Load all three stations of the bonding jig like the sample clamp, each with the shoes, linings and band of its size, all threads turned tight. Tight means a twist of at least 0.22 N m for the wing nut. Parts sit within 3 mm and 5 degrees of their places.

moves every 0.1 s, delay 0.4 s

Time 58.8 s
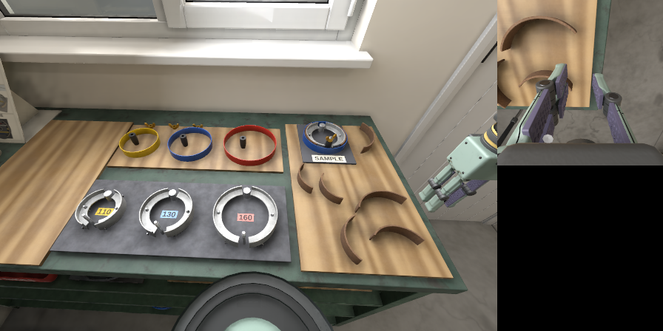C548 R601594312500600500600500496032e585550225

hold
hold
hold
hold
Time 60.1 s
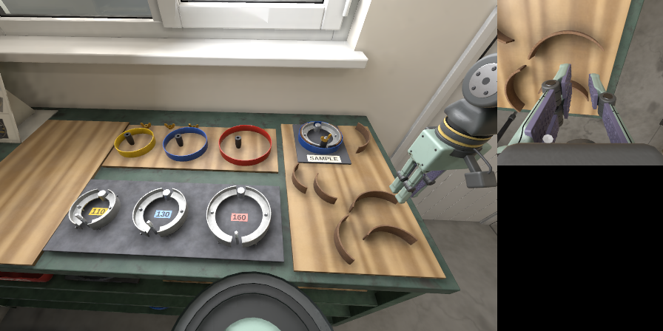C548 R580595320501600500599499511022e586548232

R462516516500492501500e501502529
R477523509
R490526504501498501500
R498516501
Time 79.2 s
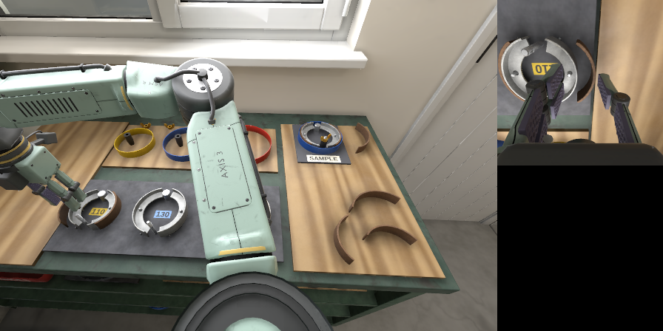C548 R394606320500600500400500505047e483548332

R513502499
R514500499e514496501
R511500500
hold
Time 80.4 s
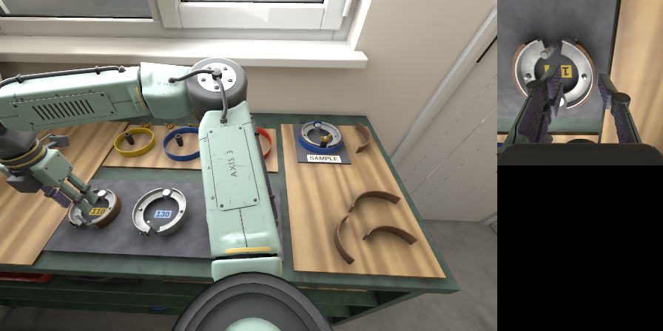C548 R399607320500600500400500505047e488548333

R505488500500501500500
R512476499500503500475
R528477498500508500500e526497502
R545486497500512500500e542502504
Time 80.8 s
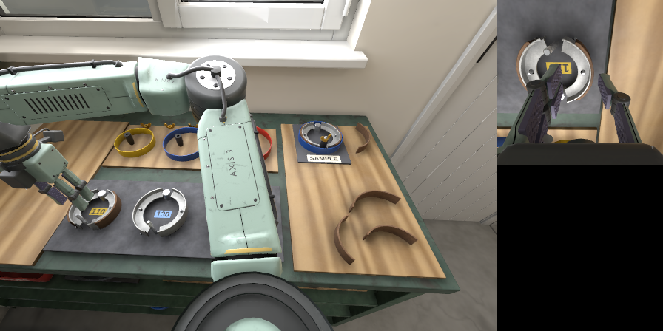C548 R399604320500600500400500505047e488547332

R556494497500514500500e555500501
R562498496500516500500e561498496
R563500495500517499500e563497491
R564501495499517499500e564498485
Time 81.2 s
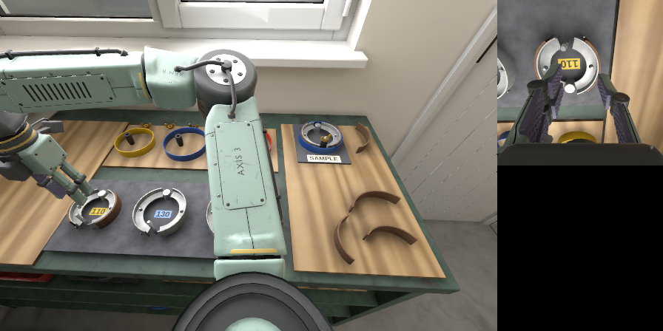C548 R407597319500600500401500513040e499546333

R564501495499517499500e565500480
R563501495499516499500e563504476
R563500496499516499500e563507471
R563500496499516499500e561509465
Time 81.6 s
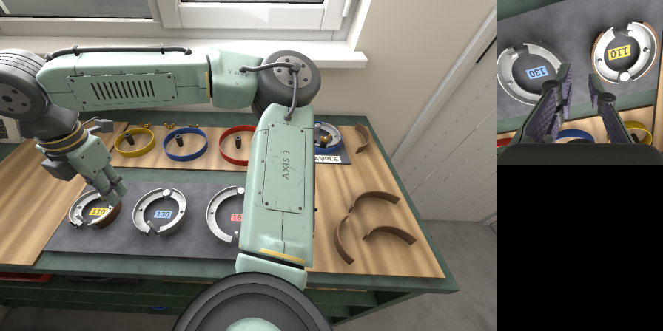C548 R433596317499600501406499535022e526545329

R563501496499517499500e561503454
R564501495499517499500e559505447
R562500495500516499500e553511445
R563500495500516499500e549519442
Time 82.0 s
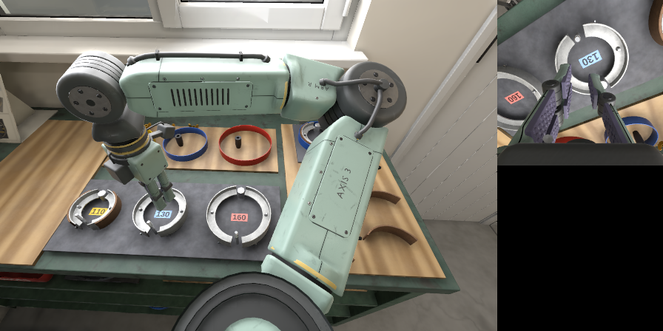C548 R459595315499600500417499556022e552547317

R564500496499517499500e544512432
R563500496499517499500e535498421
R563500495500516499500e527499419
R563500495500516499500e517498419
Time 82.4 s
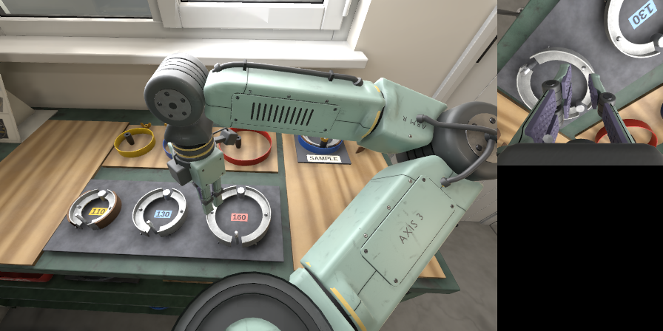C548 R482596313499600500431499572022e571550299

R564501496499517500500e509501424
R563500495499517500500e500495428
R563500495500516499500e497498437
R563500496500516499500e492494445
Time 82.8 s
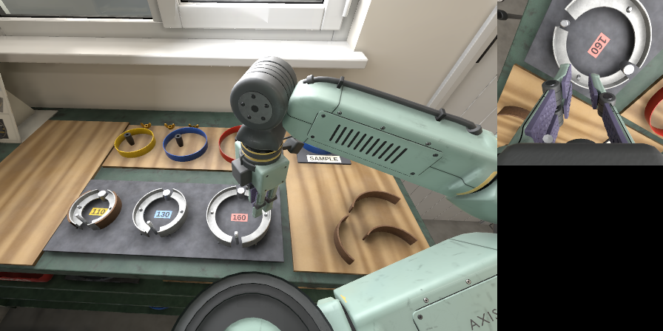C548 R512596311500600501453499588022e588554259

R564500497500517499500e489492453
R563500496500517499500e490497464
R563500496500516499500e494505473
R561502496500515499500e496506481
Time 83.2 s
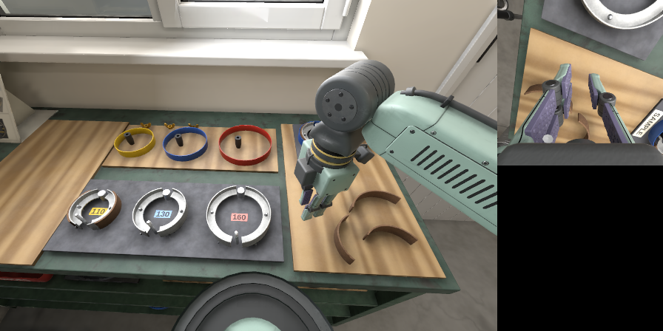C548 R539596309499600500475500597022e587553232

R554508497500514499500e498508486
R542516497500511499500e499509491
R525523499500507499500e501512494
R511525500e502513497
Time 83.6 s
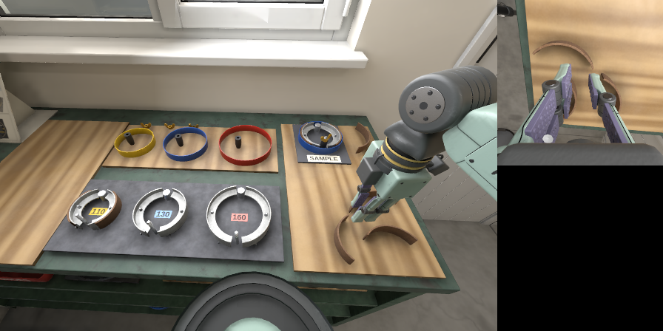C548 R562596307499600500496500600022e584553222

R502517501e501506499
Re500501499
hold
hold
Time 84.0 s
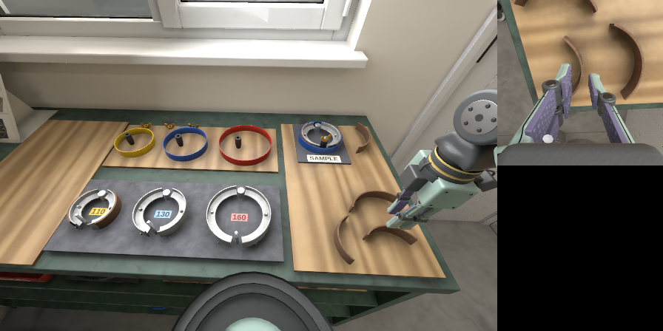C548 R580603306499600500513500599022e584558217

R501506500
R501512500
R501515500
R500513500500500500478
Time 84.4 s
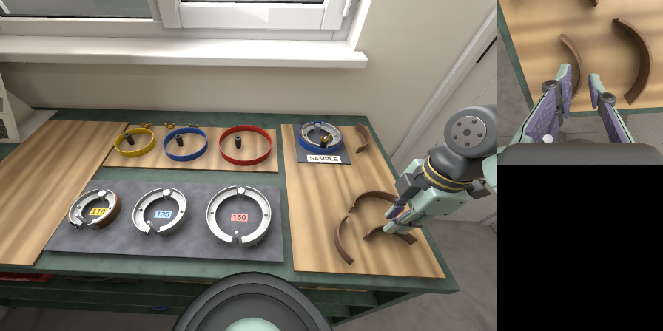C548 R580606306500600500512500599022e584559217

R499508500
hold
hold
hold
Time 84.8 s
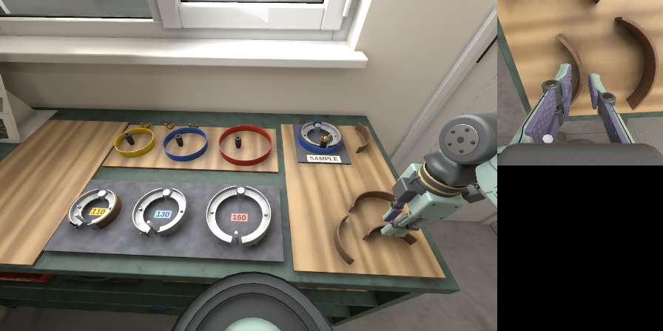C548 R580610306500600500512500599022e585561216

hold
hold
hold
R500498500
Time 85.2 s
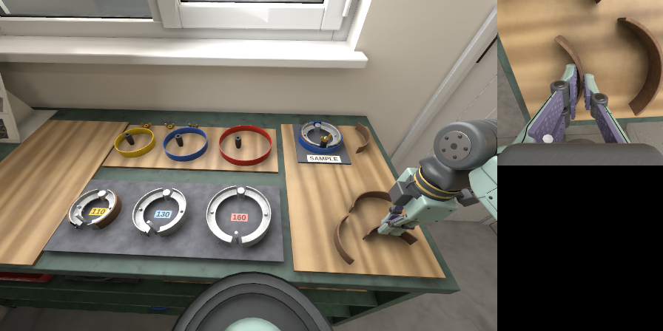C548 R580612306500600500512500599008e585562216

R501491500
R500480500
R498465500e497481503
R494455501500502500500e495473504
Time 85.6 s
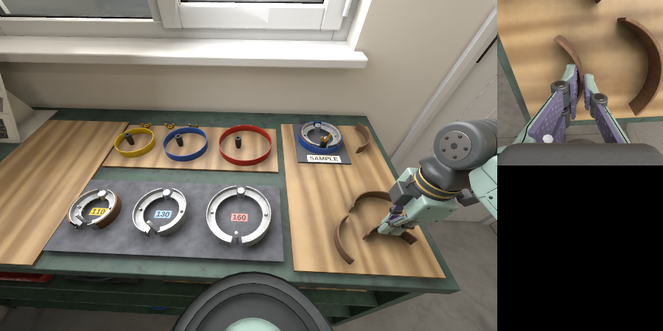C548 R580612306500600500512500599007e585562216

R481458502500508500500e494471505
R466472503500514500500e494474506
R452487504500518500500e494475508
R443496505500522501500e495477512
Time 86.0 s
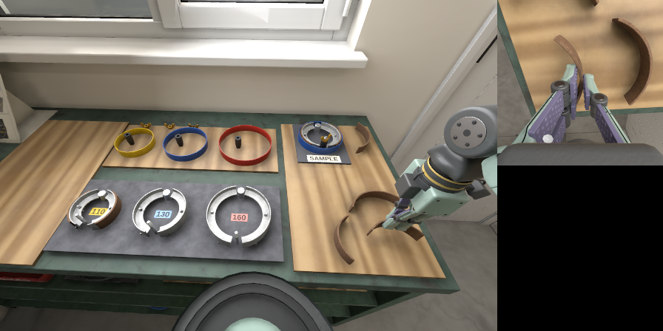C548 R580601306500600500513500599007e583555217

R439500505500524501500e501487520
R438501505500524501500e506495528
R437501506500524501500e508498536
R437501506500525501500e507497544
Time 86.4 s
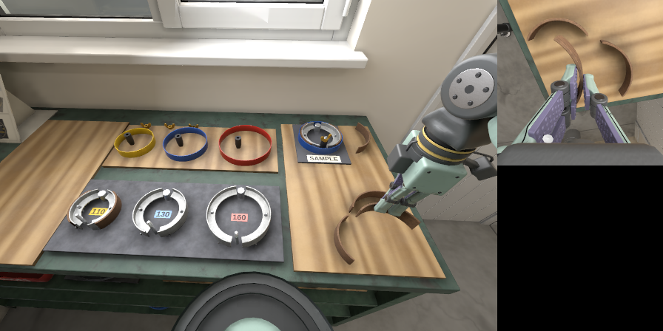C548 R567590307501600500530499595007e581546219

R439501506500524501500e504495549
R437500506500524501500e503496558
R436500505500524501500e501502568
R438501505500524501500e495505574
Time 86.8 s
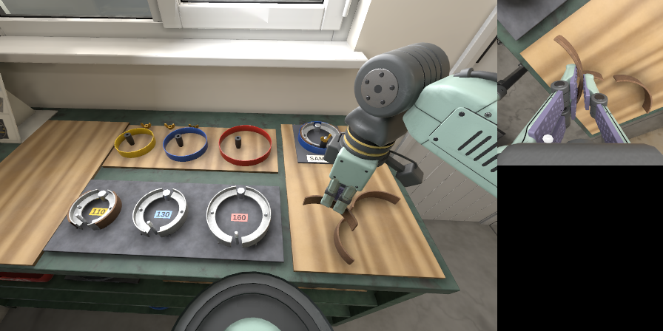C548 R538590310501600500564499576007e583541235

R439501506500524501500e486506579
R438500506500525501500e477503578
R437500506501525501500e467500575
R438502506501524501500e461504572
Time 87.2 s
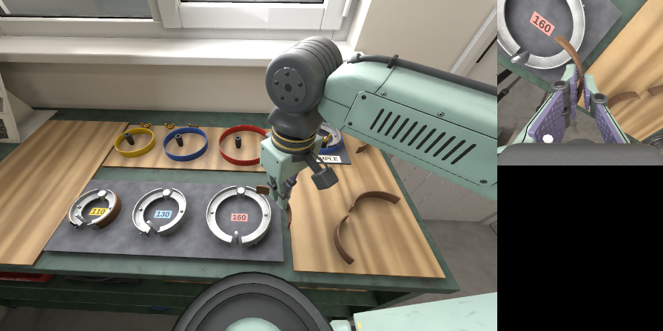C548 R511590312501600500587499549007e582540263

R446507505501520501500e461510563
R456515504500517502500e466509546
R472524503500510502500e478519533
R486530502500504501500e491525523
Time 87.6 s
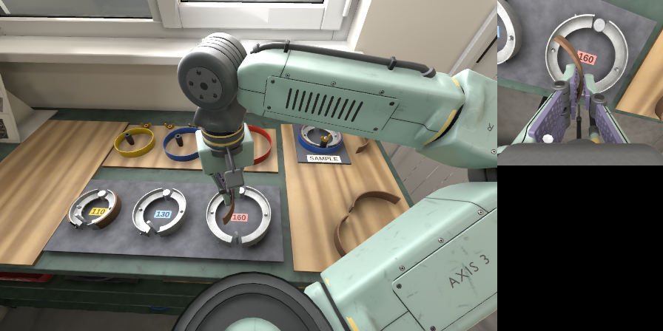C548 R485590314501600500599499516007e569540295

R495532501
R498528500
R499517500
hold
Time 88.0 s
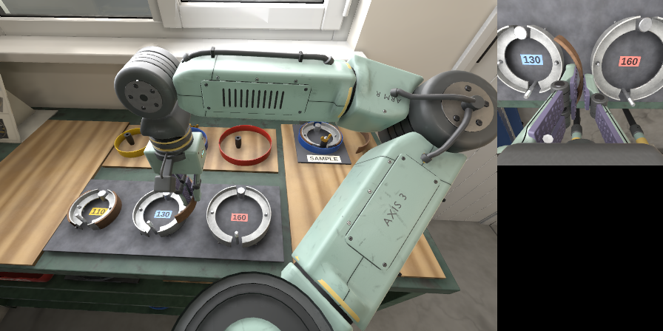C548 R469598316500600500600500496007e559547311

hold
hold
R500500500
R500502500
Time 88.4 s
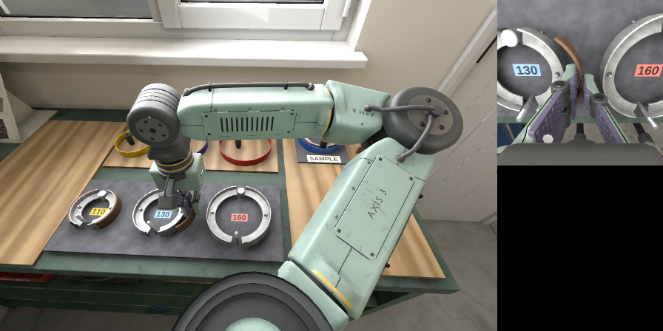C548 R469608316500600500600500495007e559550313

R499504500
R499506500
R500506500500501500500
R500505500
R500505500
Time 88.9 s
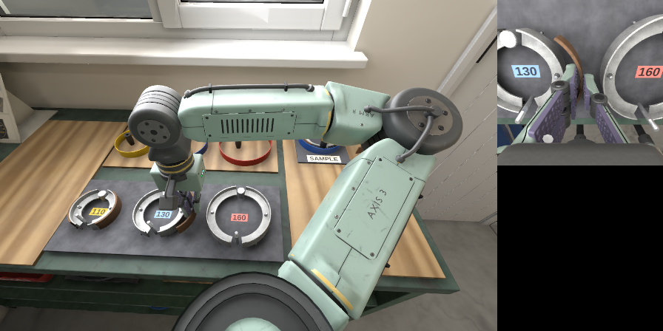C548 R468608316500600500600500495007e559551313

hold
hold
R500500500
hold
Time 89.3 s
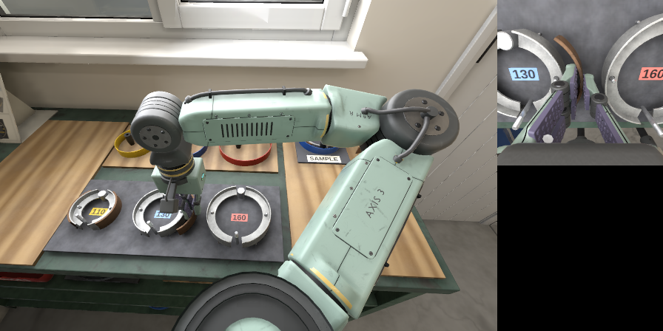C548 R468611316500600500600500494007e559552314

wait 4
R500500500500500500510
R501500500500500500506
hold
R500500500
R499496500500500500529
R500488500
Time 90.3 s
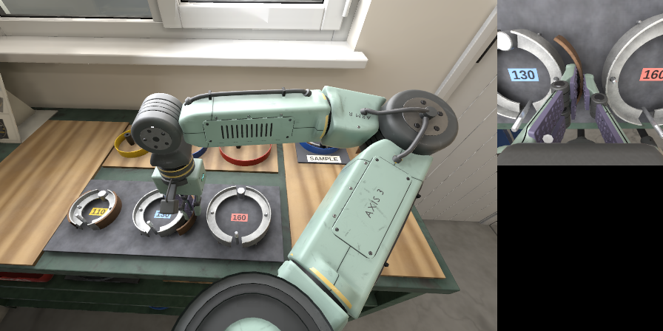C548 R468611316500600500600500494007e559552314

R496486500
R488491501
R487497501500500500522
R492499500
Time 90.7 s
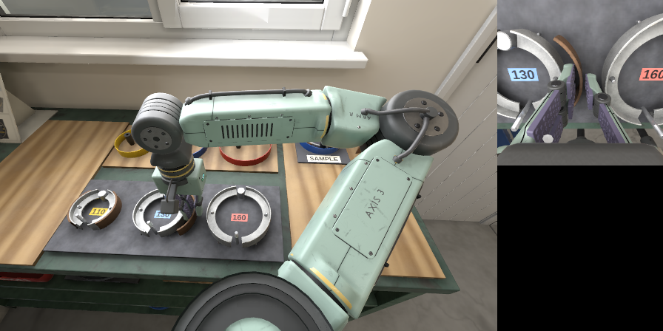C548 R468610316500600500600500494015e559551313

hold
hold
R500504500
R499511500
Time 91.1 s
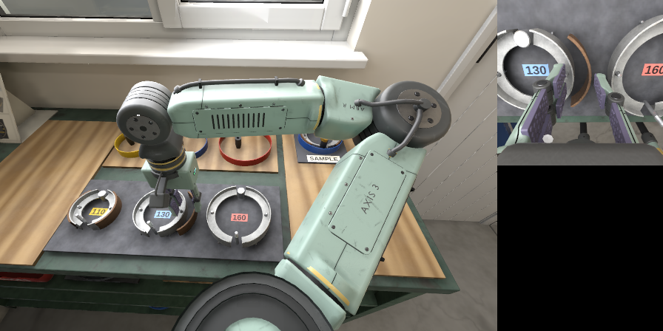C548 R465606316500600500600500494045e555549316

R495513500
R491508501
R488502501
R487500500
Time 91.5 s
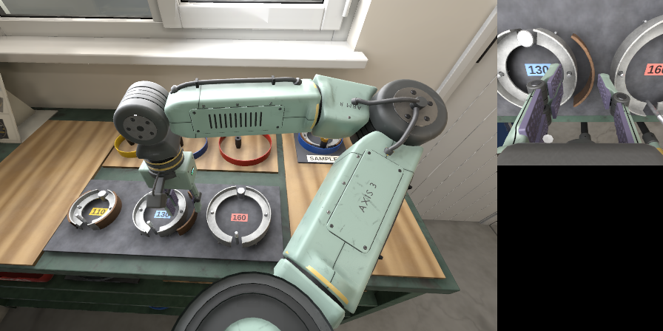C548 R464607316500600500600500494046e554550316

R490500500
R495500500
R500497500
R503492500
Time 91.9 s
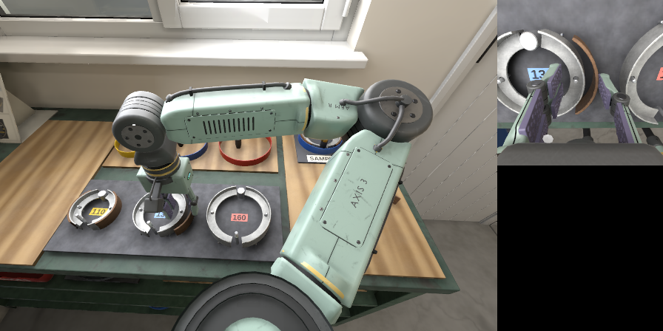C548 R460610316500600500600500494046e550550320

R503488500
R502487500e502491495
R501490500e499493497
R500495500e500497499
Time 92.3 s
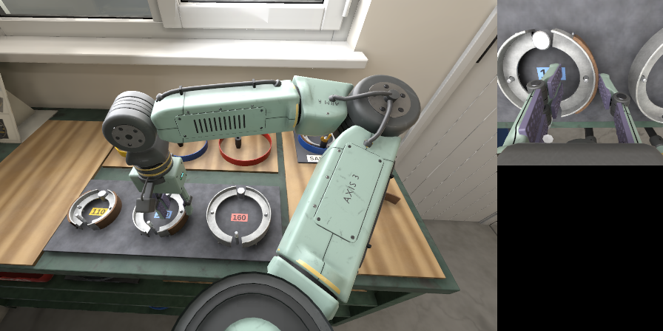C548 R458610316500600500600500494046e549549320

hold
R500500500
hold
R502493500
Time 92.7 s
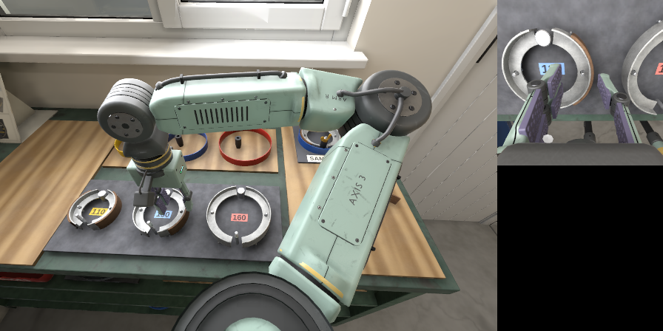C548 R459605316500600500600500494046e550547319

R507481499
R520476498500501500476
R539482495
R554491494500502500500
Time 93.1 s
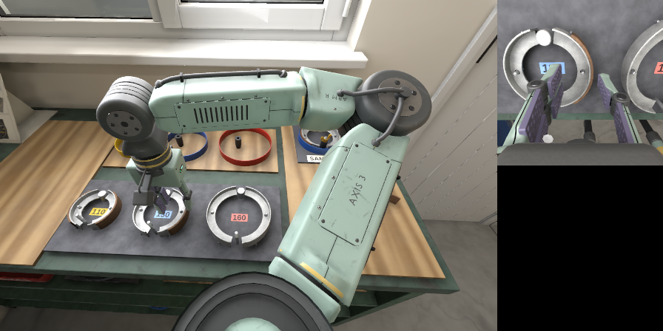C548 R460604316500600500600500494046e550547318

R562497493500503500500
R565500492500503499500e553513437
R564501492500503499500e546505427
R565500491499503499500e539502419
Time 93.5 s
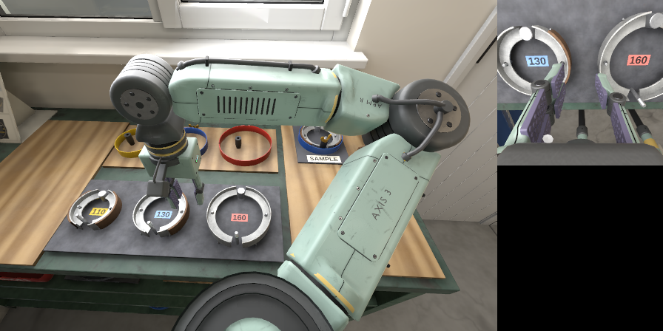C548 R474596315499600500600501493032e563549308

R563500490499503499500e529499415
R564501489500503499500e518495410
R564500489500503499500e508493411
R564500488500503499500e500499420
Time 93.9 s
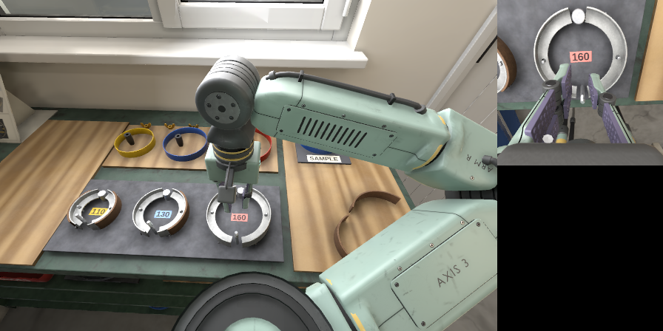C548 R501596311499600500599501488022e584554278

R565500488499503499500e494499426
R558504488499503499500e491501440
R548511490500502499500e488497452
R535520493500501499500e491501467
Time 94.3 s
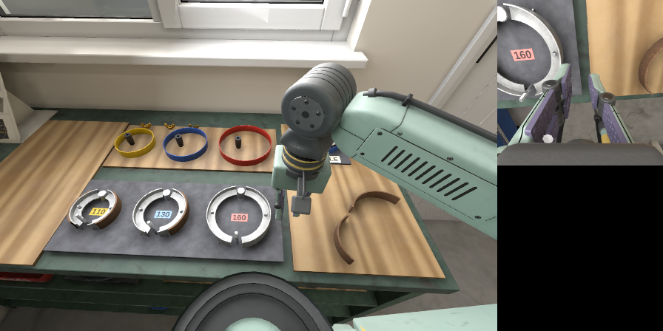C548 R528596306499600501599501484022e588554241

R518525497e497507484
R506522499
R501511500
hold
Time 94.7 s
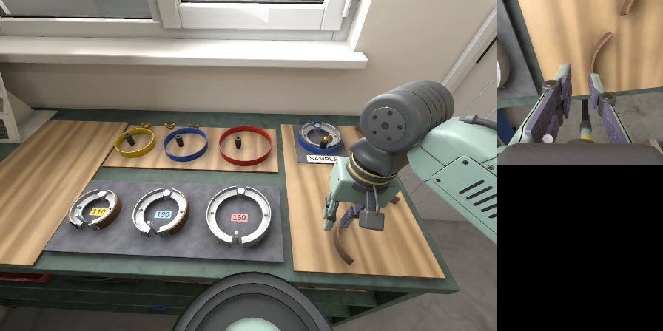C548 R549600302499600500598501481022e584554220

hold
hold
R501507500
R501513500
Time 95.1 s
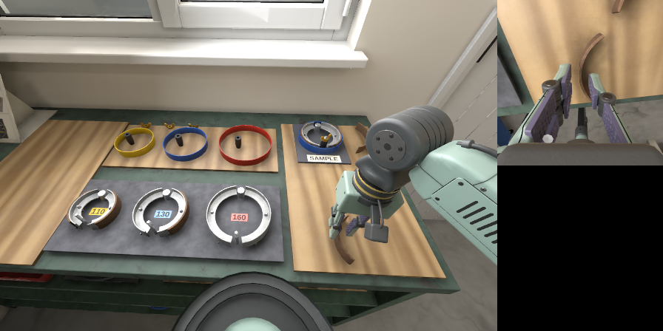C548 R550606302500600500598500481022e584556219

R500515500
R500513500500500500478
R500508500
R500503500
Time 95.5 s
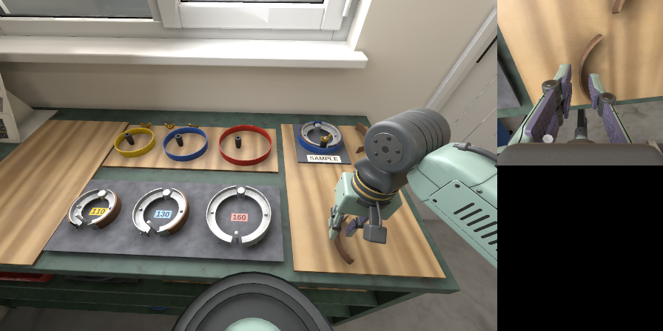C548 R550608302500600500598500481022e585558219

hold
hold
hold
hold
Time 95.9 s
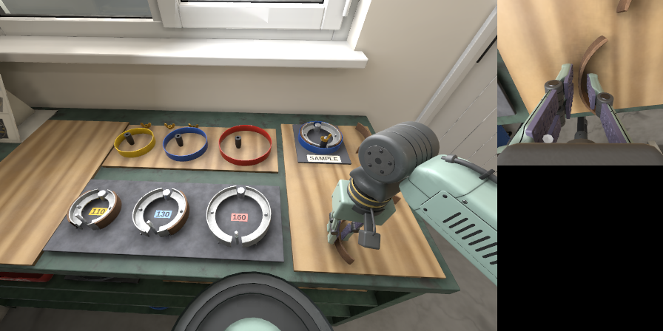C548 R551612302500600500598500481014e585560219

hold
R500498500
R500491500
R500481500e498489499
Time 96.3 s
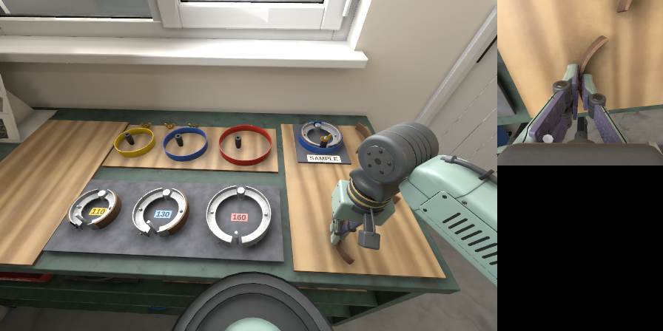C548 R550612302500600500598500481004e585560219

R499465500e496481501
R496454501e495475505
R482459503e496473512
R467470506500499500500
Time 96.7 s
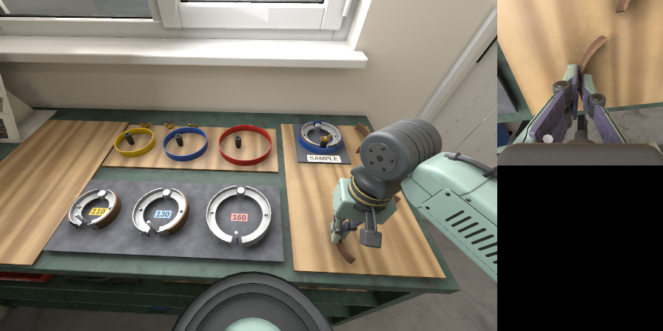C548 R550608302500600500598500481004e585558219

R452485508500498500500
R443495509500498501500
R439500509500498501500e503486554
R437501509500498501500e505497569
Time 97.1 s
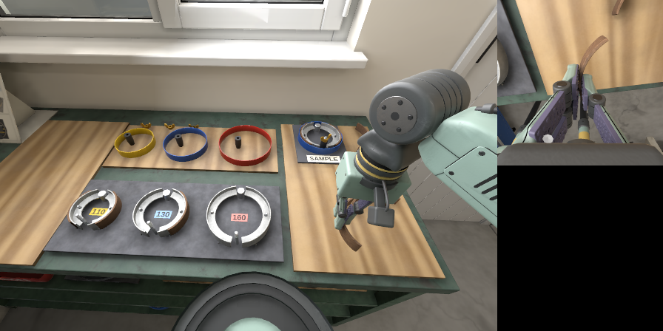C548 R543592303501600500598499481004e583547224

R439501509500498501500e501502577
R439500508500498501500e492501582
R438500508500498501500e482500583
R437501508500498501500e472500583
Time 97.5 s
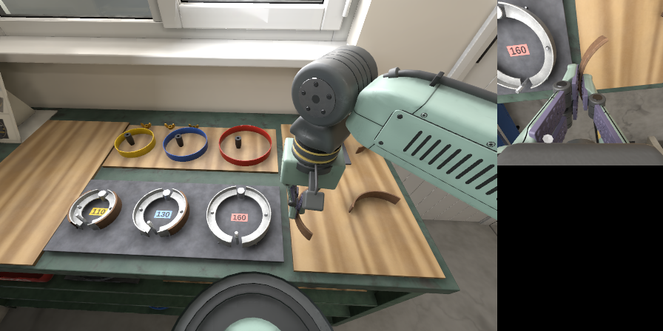C548 R522590306501600500599499484004e583540238

R438501508500498501500e464503580
R437500508501498501500e455505578
R436500508501498501500e448505571
R438501507500498501500e445504559
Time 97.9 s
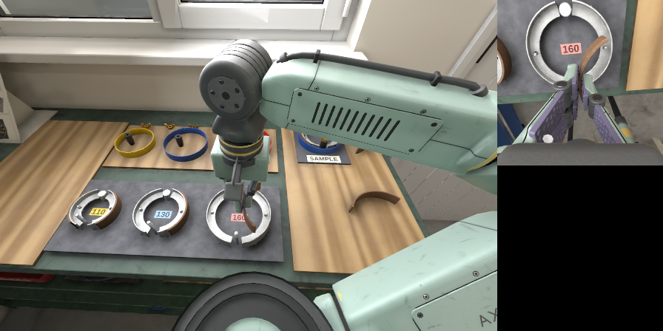C548 R492590310501600500599499487004e577539281

R438501507500498501500e440509555
R439500508501498501500e439507544
R437500508501498501500
R438502507500498501500e438502527
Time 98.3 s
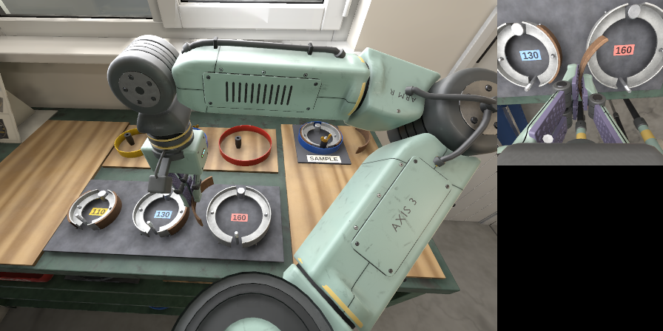C548 R469590313501600500599499490004e561540305

R445507506500498501500e445513525
R457515506e457515518
R475525504501499501500
R490531502
